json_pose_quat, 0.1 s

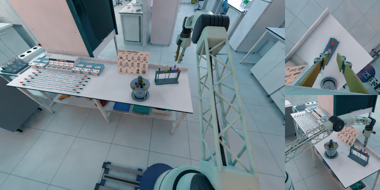R 1103 26 317, -2 1 -100, -81 -59 1, 40. Base. Camera 55 224 945, 62 11 -78, 18 -98 0
{"arm": {"position": [1.103, 0.026, 0.317], "rotation": [0.001, 0.891, -0.454, -0.009], "gripper": 0.040}, "base": [0.000, 0.000, 0.000]}

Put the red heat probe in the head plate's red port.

{"arm": {"position": [1.128, 0.004, 0.293], "rotation": [-0.002, 0.866, -0.500, 0.001]}}
